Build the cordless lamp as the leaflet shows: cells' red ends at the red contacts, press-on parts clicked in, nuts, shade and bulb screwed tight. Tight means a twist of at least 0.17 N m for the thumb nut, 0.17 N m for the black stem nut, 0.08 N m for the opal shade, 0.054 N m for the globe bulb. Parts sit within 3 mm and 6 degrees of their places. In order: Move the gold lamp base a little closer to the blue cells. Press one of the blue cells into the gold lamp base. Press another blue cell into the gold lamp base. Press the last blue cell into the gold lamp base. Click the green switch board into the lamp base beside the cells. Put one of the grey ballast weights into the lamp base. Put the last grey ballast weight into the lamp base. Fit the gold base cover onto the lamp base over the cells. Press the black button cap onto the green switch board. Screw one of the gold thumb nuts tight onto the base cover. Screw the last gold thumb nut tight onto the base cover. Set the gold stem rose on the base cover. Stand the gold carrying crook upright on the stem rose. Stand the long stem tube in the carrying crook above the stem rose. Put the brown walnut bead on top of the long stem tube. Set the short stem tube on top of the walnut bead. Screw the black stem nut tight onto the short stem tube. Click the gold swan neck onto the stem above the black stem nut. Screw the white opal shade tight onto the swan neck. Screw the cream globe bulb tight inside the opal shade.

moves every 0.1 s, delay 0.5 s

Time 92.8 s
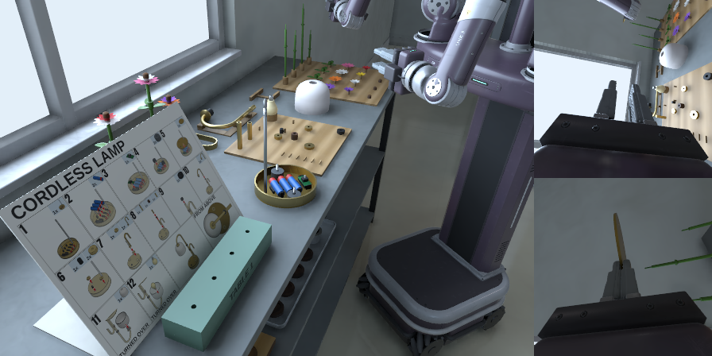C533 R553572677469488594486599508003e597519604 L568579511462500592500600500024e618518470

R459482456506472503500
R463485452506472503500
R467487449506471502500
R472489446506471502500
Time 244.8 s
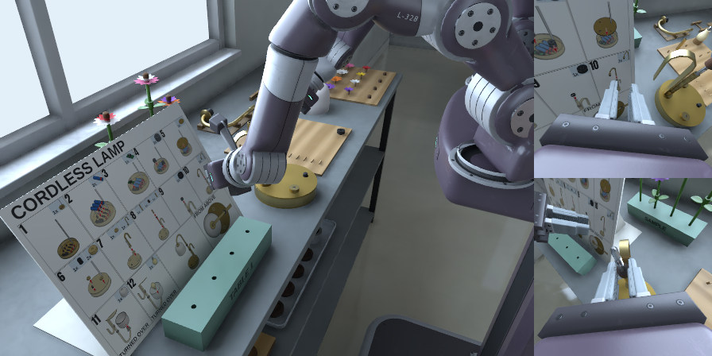C533 R497610469431565468458500591020e581519484 L473616435458555572587500550020e524520393

hold
hold
hold
R502500501
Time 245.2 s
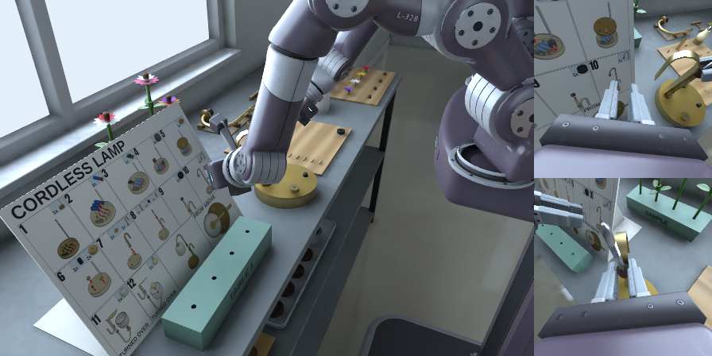C533 R498614469430564468459500591020e580521484 L473616435458555572587500550020e524520393

hold
hold
R502500500500500500510
R502500500500500500509
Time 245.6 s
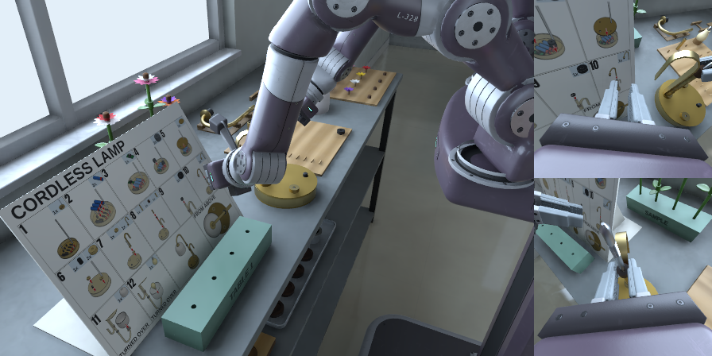C533 R498614469430564468459500591020e580521484 L473616435458555572587500550020e524520393

hold
hold
hold
hold
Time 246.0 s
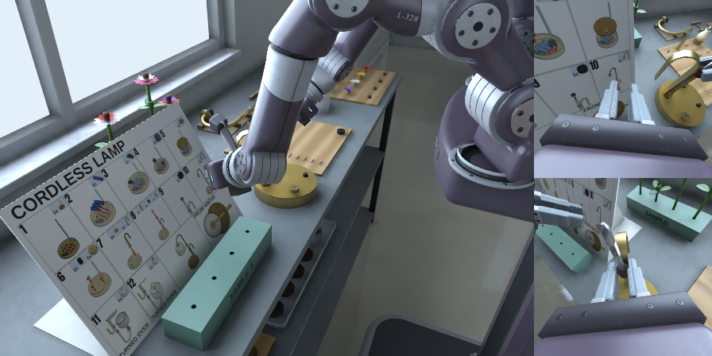C533 R498614469430564468458500591030e580522484 L473616435458555572587500550020e524520393

R507488504
R512480510499501500500
R511485526499505501500
R507497543500510502500
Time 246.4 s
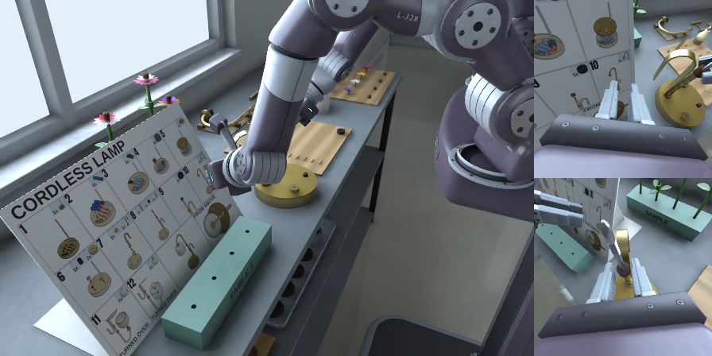C533 R498614469430564468458500591029e580522484 L473616435458555572587500550020e524520393

R501509552500513503500
R497517554500514504500
R497520555500514504500
R497519554500514503500
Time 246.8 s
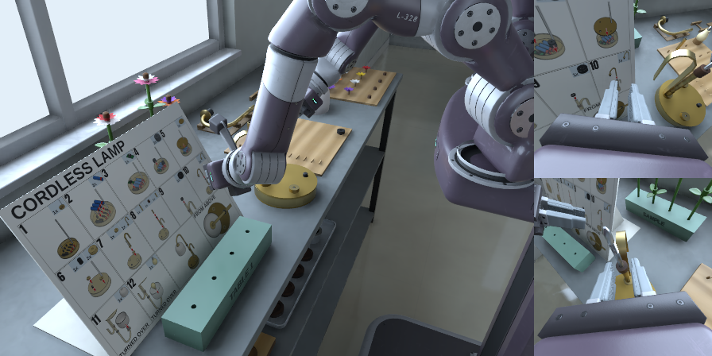C533 R501609473430564469460500592029e583518485 L473616435458555573587500550020e524520393

R497519555500515503500
R498519556500515504500
R498519556500515504500
R497520554500515503500
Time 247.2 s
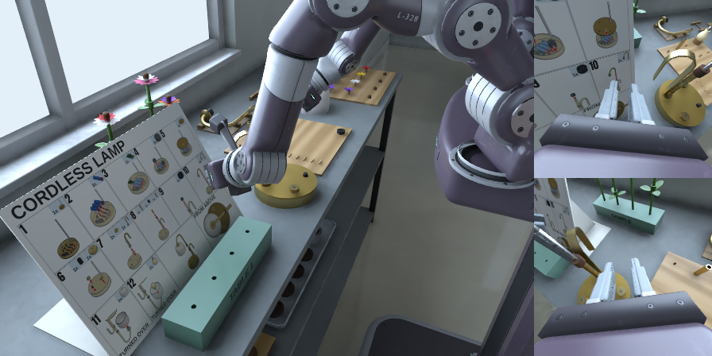C533 R500615498421560484480499598029e585524495 L473616435458555572587500550020e524520393

R496519549501513503500
R495518540501511503500
R492514525501507502500
R491511511
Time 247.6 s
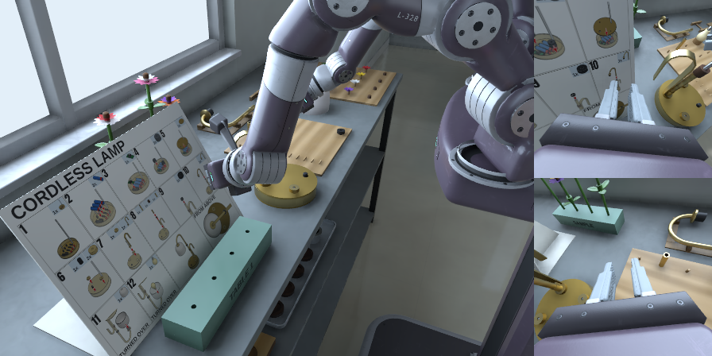C533 R499624522417556501501500600029e582534504 L473616435458555572587500550020e524520393

R494505503
hold
R501499499
hold
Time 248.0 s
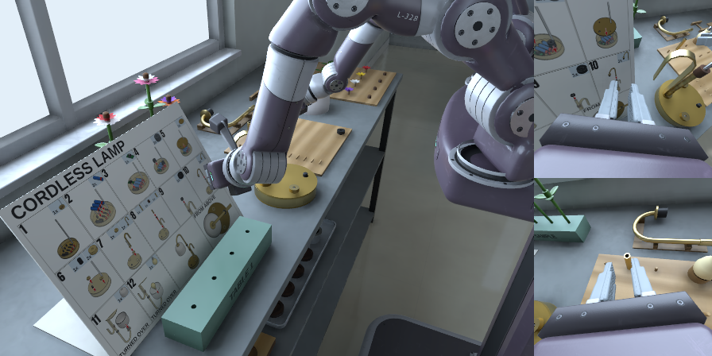C533 R496632539416553514516500599029e580545510 L473616436458555572587500550020e524520393

R500500500
R496504501
R491508501499500500500
R488510502
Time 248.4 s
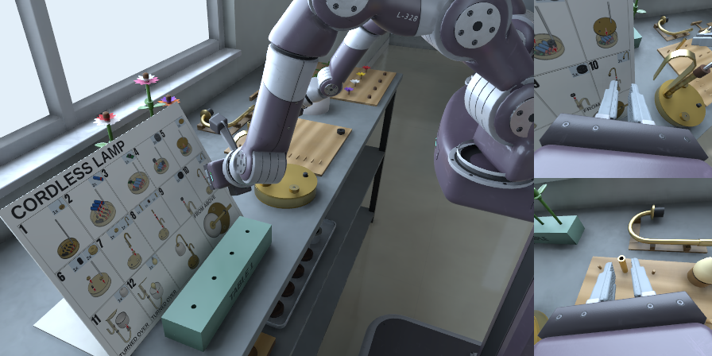C533 R494633539416553514517500599029e579547510 L473616435458555572587500550020e524520393

R489511502
R491509501
R493506501
hold
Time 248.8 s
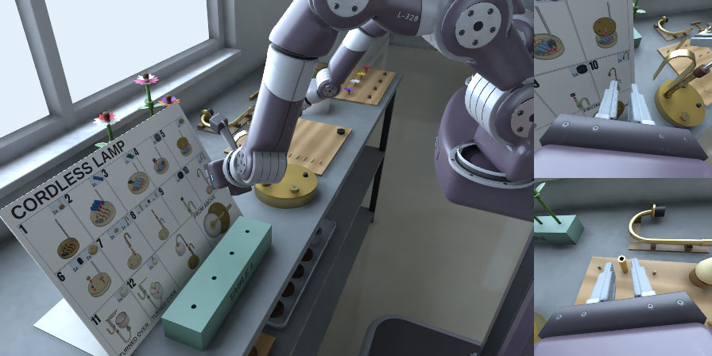C533 R492635540416553514517500599029e577550510 L473616435458555572587500550020e524520393

hold
hold
R501499500500501500480
hold
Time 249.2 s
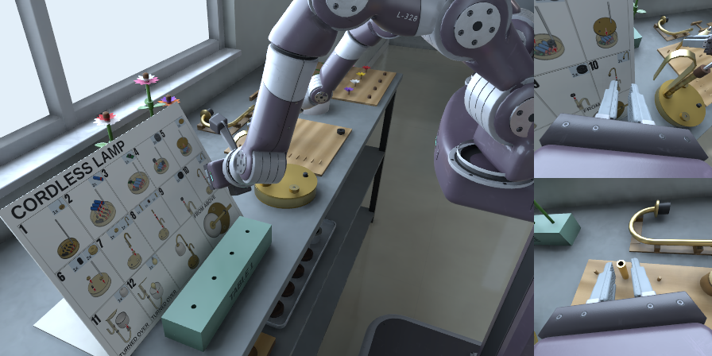C533 R487640540417553514517501599029e574556511 L473616435458555572587500550020e524520393

hold
hold
hold
hold
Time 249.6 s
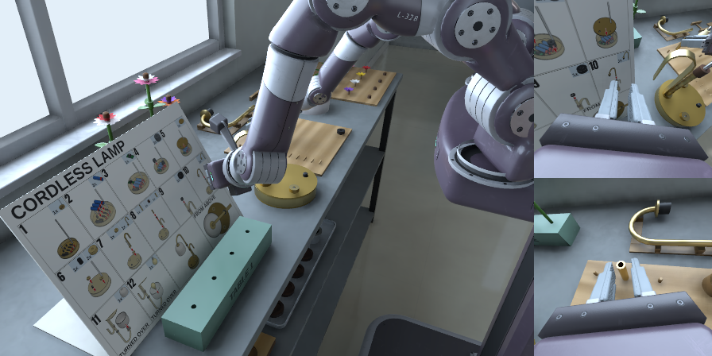C533 R487640541417553515517500598029e574556511 L473616435458555572587500550020e524520393

R501487500
R501473498500498501500
R499459489500490501500
R498452479500482500500
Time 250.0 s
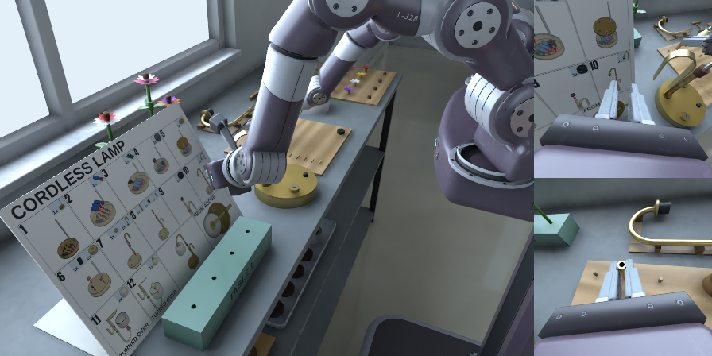C533 R487640540417553515518500598012e574556511 L473616435458555572587500550020e524520393

R497451469500473500500
R497454461500466500500
R499455458499463500500
R501455458499462499500
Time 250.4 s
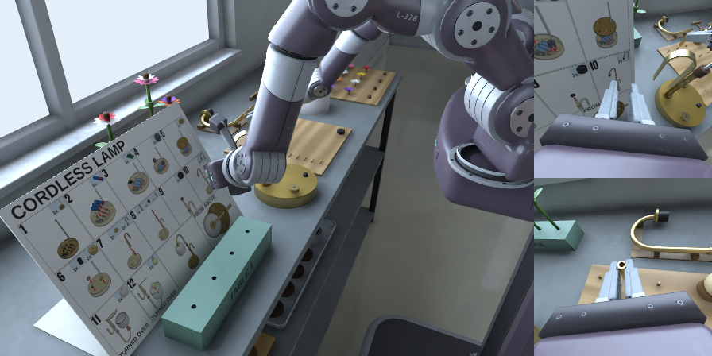C533 R487633540416553512515500599012e575551510 L473616436458555572587500550020e524520393

R502456458499462499500
R503455459499462500500
R504455460499462500500
R504456462500463500500
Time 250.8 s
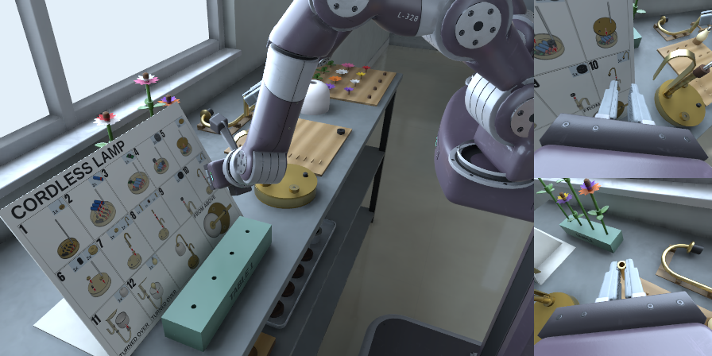C533 R485612525418552478474499596012e575535512 L473616435458555572587500550020e524520393

R504460466500466500500
R504464470499470500500
R504473478499478500500
R504483486499486500500
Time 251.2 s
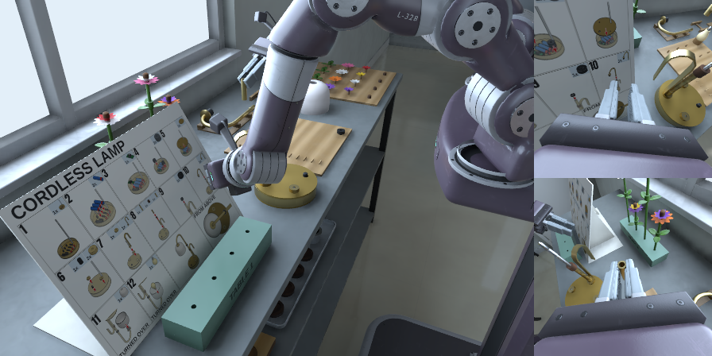C533 R485590505447553434422500562012e570529514 L473616435458555572587500550020e524520393

R505491492499493500500
hold
hold
hold
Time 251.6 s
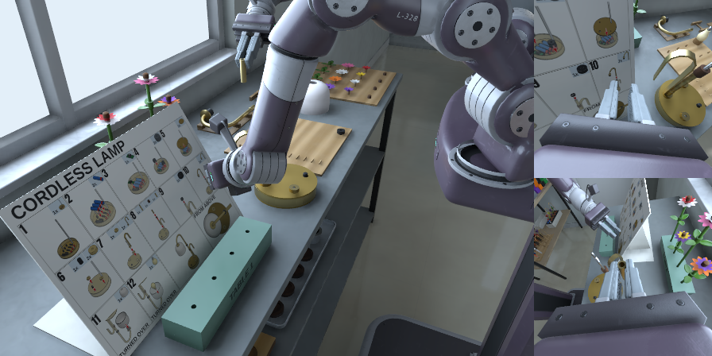C533 R486576493480554418403500524012e560540512 L473616435458555572587500550020e524520393

hold
hold
hold
R503500499
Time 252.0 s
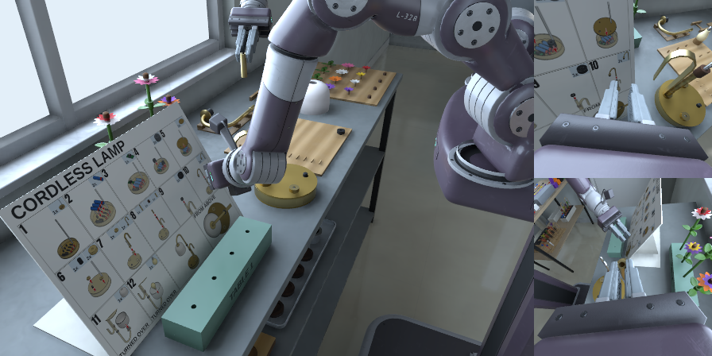C533 R486573491485553417402500518012e558545512 L473616435458555572587500550020e524520393

hold
hold
hold
R507499490
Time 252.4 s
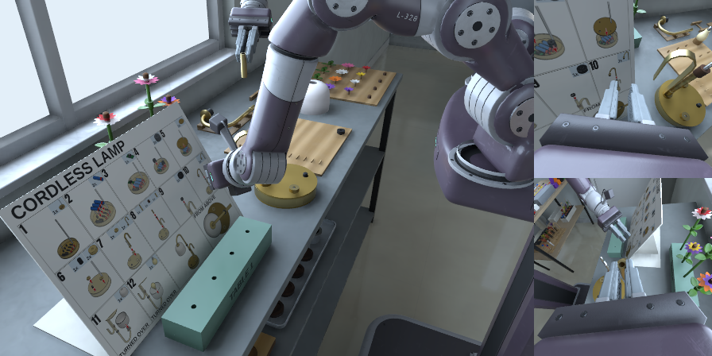C533 R486574491485553417402501518012e558545512 L473616435458555572587500550020e524520393

R513500480
R518500474501500501500
R520501472
R520501471
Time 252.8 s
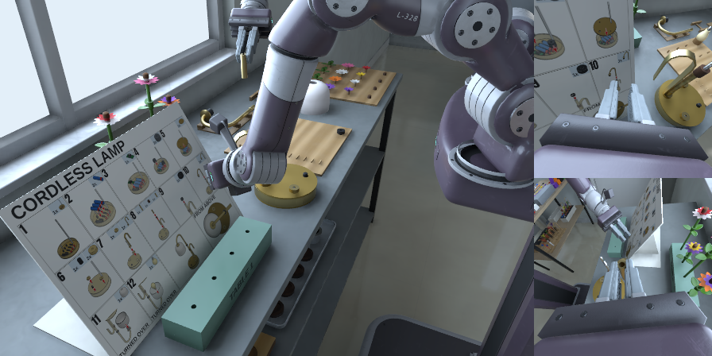C533 R486574491485553417402500518012e558545512 L473616435458555572587500550020e524520393

R518501473500499500500
R514500478
R510500485
R506503492
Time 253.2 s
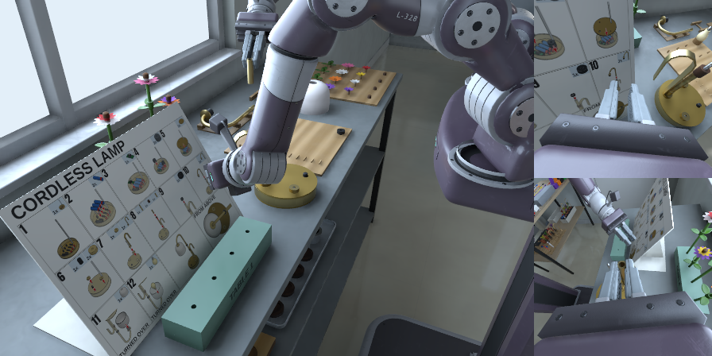C533 R491575482484553417402499519012e563532507 L473616435458555572587500550020e524520393

R503506498
R502508501
R501510501
R501516501500500501500
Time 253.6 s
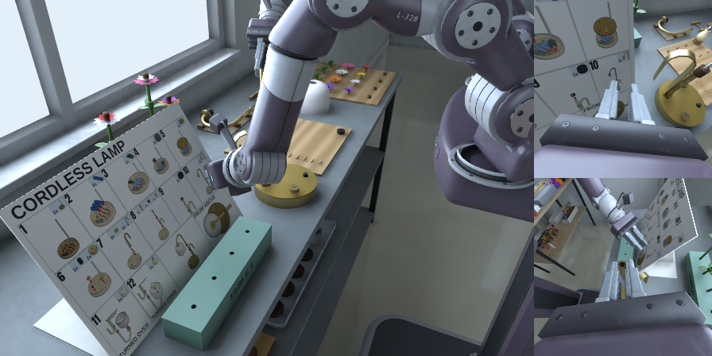C533 R498576470485553417402499518012e569521499 L473616435458555572587500550020e524520393

R502524500
R502530500
R501533500
R501531501
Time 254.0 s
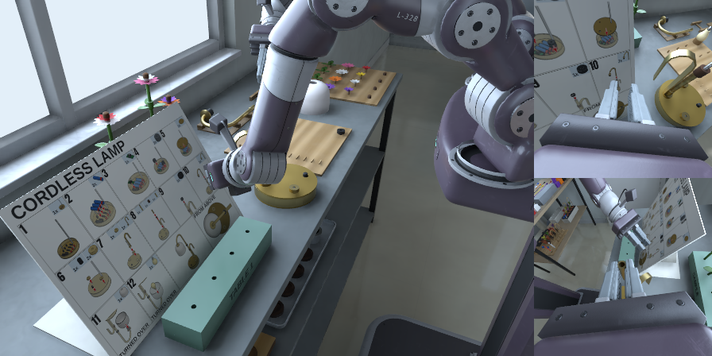C533 R499579470485553417402499518012e569522499 L473616435458555572587500550020e524520393

R502526501
R502518500
R502511500
hold
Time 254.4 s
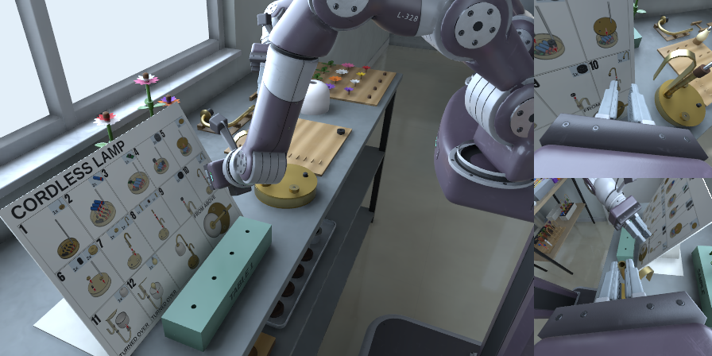C533 R498590470484553416402499517012e566527500 L473616435458555572587500550020e524520393

hold
hold
hold
hold
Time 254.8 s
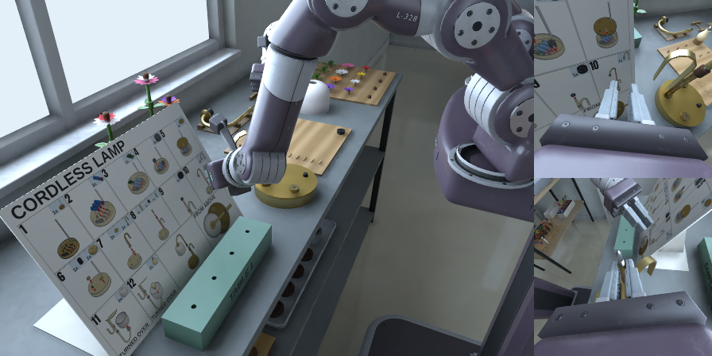C533 R499601470484553417402499518012e564534501 L473616435458555572587500550020e524520393

R501499501
hold
hold
R501499501500500500510
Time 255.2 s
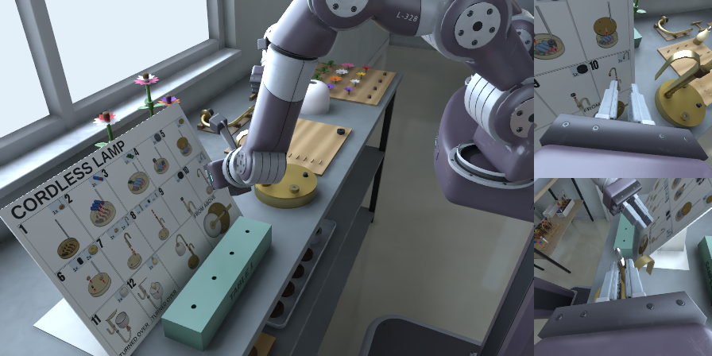C533 R499602470484553417402499518012e564535501 L473616435458555572587500550020e524520393

R502499501500500500509
hold
hold
R501499500
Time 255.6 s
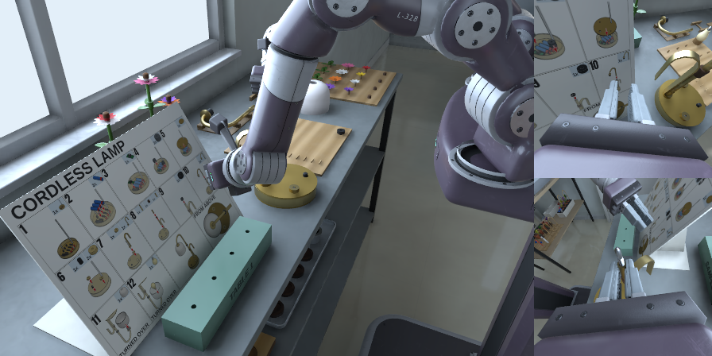C533 R499602470485553417402499518012e564535501 L473616435458555572587500550020e524520393

hold
hold
R503490507
R502480514500502500500
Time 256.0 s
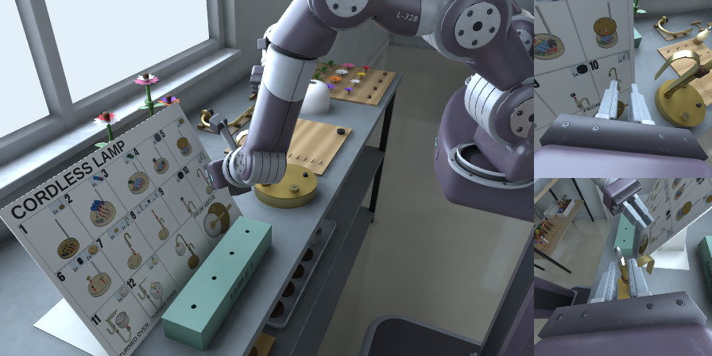C533 R499602470485553417402499518021e564535501 L473616435458555572587500550020e524520393

R496470520498510500500
R489465524495519500518
R483466527494527500500
R479470529493531499500
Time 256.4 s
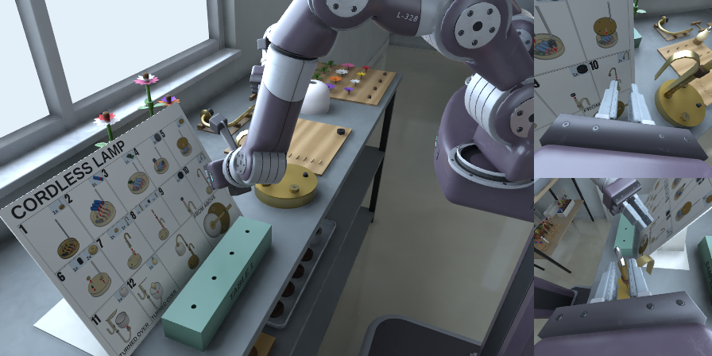C533 R499600471485553417402499518021e564534501 L473616435458555572587500550020e524520393

R480476533492534498500
R482481539492535497500
R487488545491535496500
R492494549491535494500
